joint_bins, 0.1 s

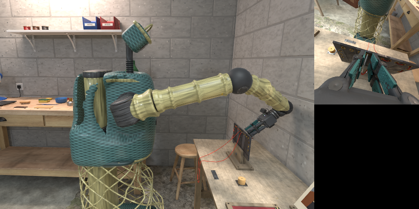R joints 109 4 45 61 -18 -106 37, 761 29 917, -76 0 -65, 0 100 0, 18. Torso joints 545. Base. Camera 259 -1119 1326, -5 98 -22, 100 5 0

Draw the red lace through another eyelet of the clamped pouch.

130 128 127 129 121 139 124 41 128 128 128 128
